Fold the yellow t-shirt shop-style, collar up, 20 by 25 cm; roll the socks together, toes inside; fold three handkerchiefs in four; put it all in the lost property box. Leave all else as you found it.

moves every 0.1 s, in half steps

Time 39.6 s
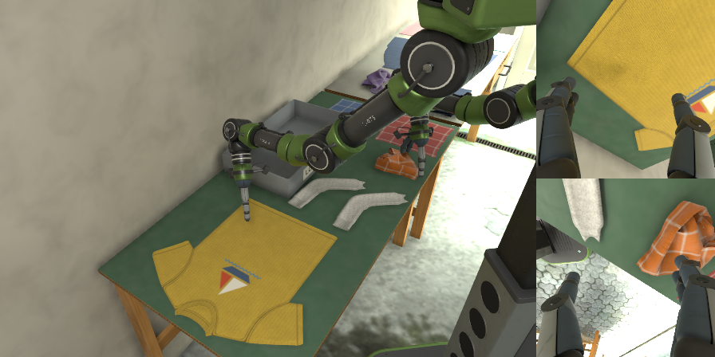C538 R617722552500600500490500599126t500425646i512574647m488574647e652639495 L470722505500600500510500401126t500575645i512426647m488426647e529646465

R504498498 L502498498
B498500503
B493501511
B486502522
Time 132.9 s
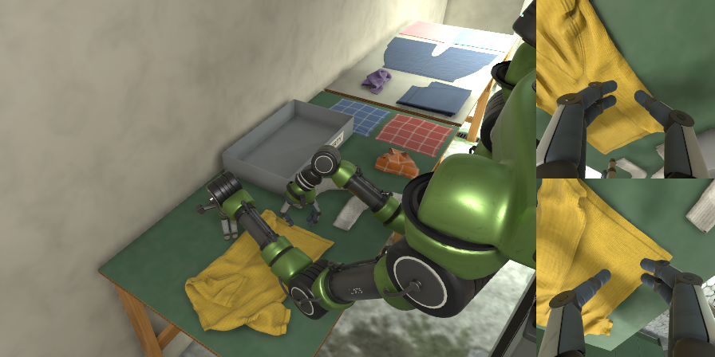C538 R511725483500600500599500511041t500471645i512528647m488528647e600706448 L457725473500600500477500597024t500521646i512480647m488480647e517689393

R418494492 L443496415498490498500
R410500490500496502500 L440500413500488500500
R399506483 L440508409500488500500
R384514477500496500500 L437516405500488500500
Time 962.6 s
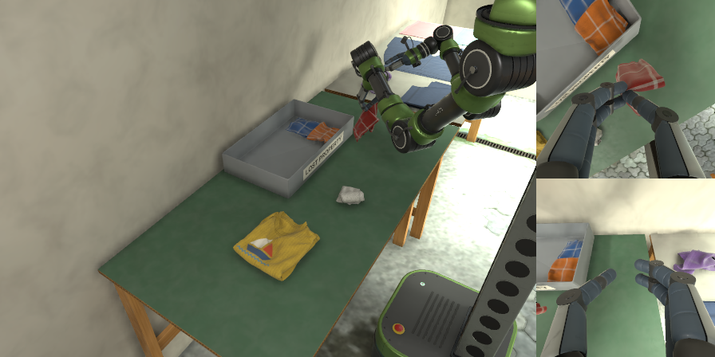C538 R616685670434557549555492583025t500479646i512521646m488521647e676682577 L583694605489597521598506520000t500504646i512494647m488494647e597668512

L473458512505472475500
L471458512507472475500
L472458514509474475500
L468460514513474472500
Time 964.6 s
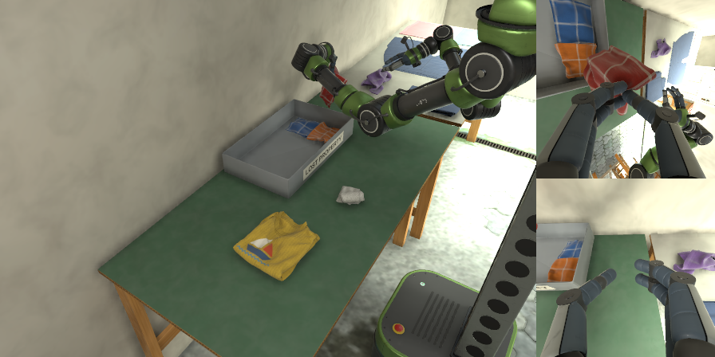C538 R616685669434557549556492583025t500479646i512521646m488521647e676682577 L549667626534575557553435555000t500504645i512494647m488494647e572653516

L462488521
L479494509
hold
hold
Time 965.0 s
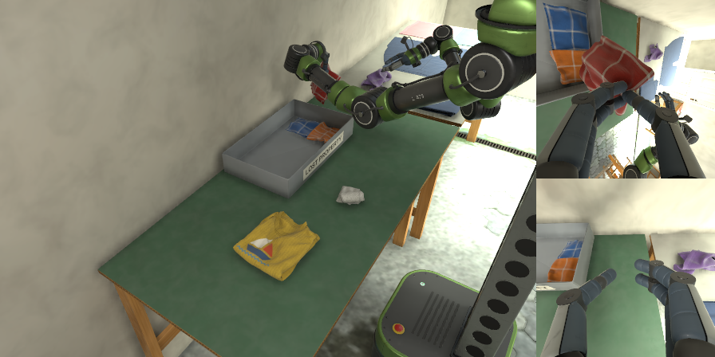C538 R616685670434557549555492583025t500479646i512521646m488521647e676682577 L544666629536572560549431553000t500504645i512494647m488494647e568649518

hold
hold
hold
hold
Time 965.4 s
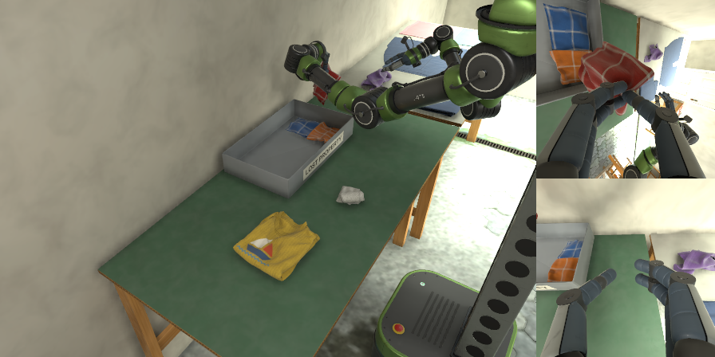C538 R616685669434557549556492583025t500479646i512521646m488521647e676682577 L544666629536572560549431553000t500504645i512494647m488494647e569649518

hold
hold
hold
hold
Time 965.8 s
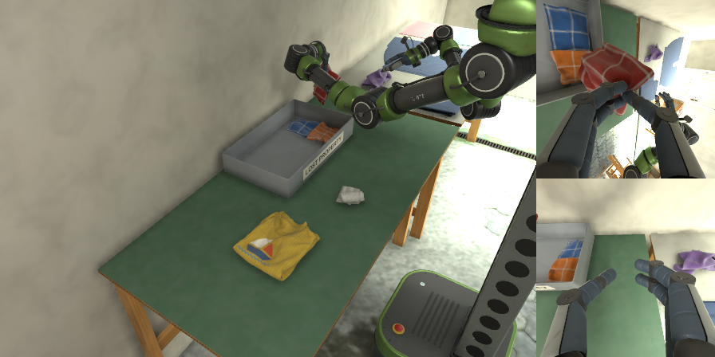C538 R616685669434557549555492583025t500479646i512521646m488521647e676682577 L544666629536572560549431553000t500504645i512494647m488494647e569649518

hold
hold
hold
hold
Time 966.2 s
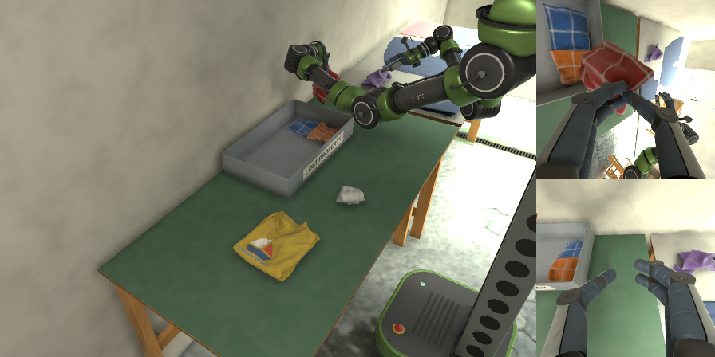C538 R616685669434557549555492583025t500479646i512521646m488521647e676682577 L544666629536572560549431553000t500504645i512494647m488494647e569649518

L501506496497494494500
L503514496496486488500
L505522493494482483500
L505524493491480481500
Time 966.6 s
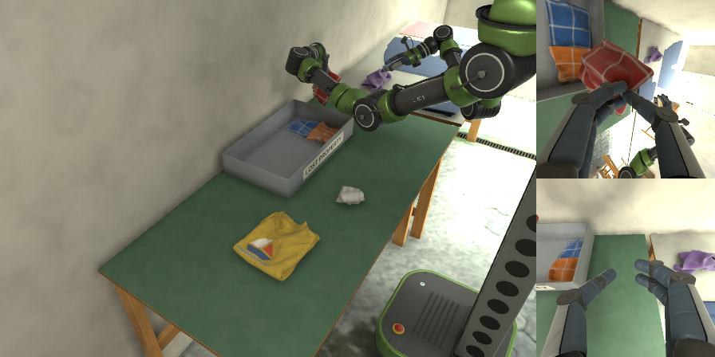C538 R616685670434557549555492583025t500479646i512521646m488521647e676682577 L545668629536571560543430557000t500504645i512494647m488494647e570651517

L505524493491480481500
L505526493492480483500
L507526493492480483500
L505524493492480483500
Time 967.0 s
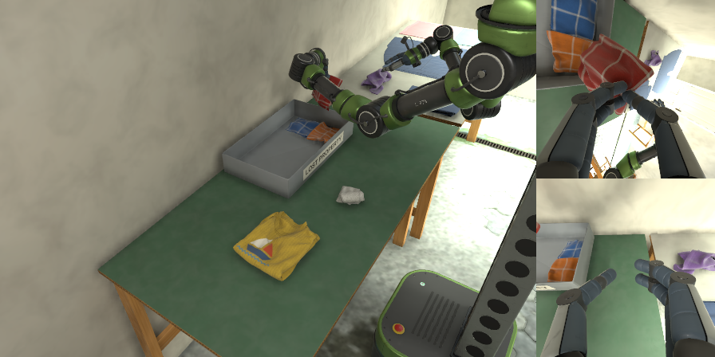C538 R616685669434557549555492583025t500479646i512521646m488521647e676682577 L545672629537570561529429565000t500504645i512494647m488494647e572655515

L505524493491478481500
L505526493491478481500
L505526493491480481500
L505524493492480483500
